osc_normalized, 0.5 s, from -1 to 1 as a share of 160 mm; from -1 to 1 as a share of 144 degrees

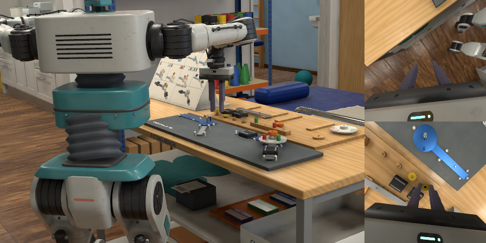R 579 -267 39, 1 1 -100, 24 97 1, 26. L 455 237 161, 0 0 -100, -93 -36 0, 50. Base. Camera -1529 -617 522, 94 22 -24, 22 -98 -4

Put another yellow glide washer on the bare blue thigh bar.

[-0.246, 0.024, 0.256, 0.000, 0.000, 0.000, 1.00, 0.000, 0.000, 0.000, 0.000, 0.000, 0.000, 0.21, 0.000, 0.000, 0.000]
